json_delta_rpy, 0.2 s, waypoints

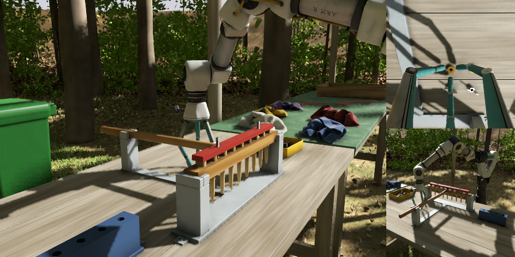R 308 -802 22, 0 0 -100, -99 -14 0, 32, tips 0 -23 199, 19 11 199, -20 11 199. Base. Camera 636 206 369, -29 -93 -21, -95 30 -1

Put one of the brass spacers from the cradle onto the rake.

{"arm": {"position": {"x": -0.1, "y": -0.6, "z": -10.9}, "thumb": {"thumb_x": 0.0, "thumb_y": -0.2, "thumb_z": 0.0}, "index": {"index_x": 0.4, "index_y": 0.3, "index_z": 0.4}, "middle": {"middle_x": -0.4, "middle_y": 0.1, "middle_z": 0.1}}, "base": {"forward": 0.0, "left": -0.2, "turn_left": 0.0}}
